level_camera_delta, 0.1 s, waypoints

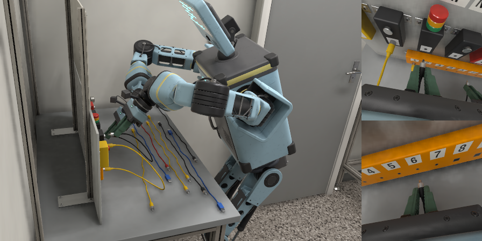R -256 756 1359, -64 74 -22, -33 0 94, 12. L -184 627 1151, -63 75 -21, -33 -1 94, 13. Base. Camera 848, 3 44 90, 100 -7 0

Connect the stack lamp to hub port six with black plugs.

R486498494500500500488 L486498496500499500488 B500501500
